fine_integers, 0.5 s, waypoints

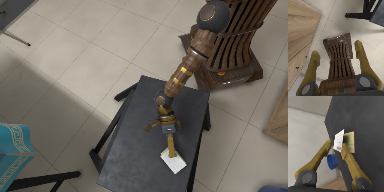R 646 -537 47, 86 -7 -51, -51 5 -86, 23. L 429 -47 285, 0 0 -100, 0 -100 0, 100. Camera 670 -558 698, -39 -6 -92, 18 97 -14
64597,-53732,4704,-15292,16701,-9504,2339,42865,-4707,28486,-31411,-20,26,10000

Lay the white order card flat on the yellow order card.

63088,-53750,3075,-15764,17159,-9005,2400,42864,-4715,28483,-31411,-21,8,10000
